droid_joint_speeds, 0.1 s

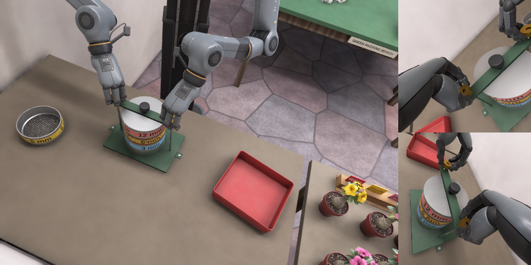R joints 16 87 -53 137 27 -41 54, 443 -218 1002, -1 -2 -100, 91 41 -1, 19, tips 17 29 123, 25 62 124, 6 67 125, -14 59 121. L joints 23 14 -44 108 14 -76 23, 519 -42 1005, -1 -1 -100, -83 56 0, 20, tips 16 -28 123, 25 -64 124, 6 -66 124, -14 -61 121. Torso joints 800. Base. Camera 1005 -62 1639, -56 13 -82, 2 99 14

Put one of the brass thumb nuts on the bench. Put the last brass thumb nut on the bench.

[0.90, 0.20, -0.57, -0.14, 1.90, 0.52, -2.30, 0.96, 0.000, -0.016, 0.011, 0.000, 0.000, 0.000, 0.000, 0.000, 0.000, 0.000, 0.000, 0.000, 0.21, 0.02, -0.38, -0.13, -0.60, -0.44, 1.52, 0.94, 0.001, 0.012, 0.010, 0.000, -0.009, 0.010, 0.000, 0.000, 0.000, 0.000, 0.000, 0.000, -0.005, 0.001, 0.000, -0.01]
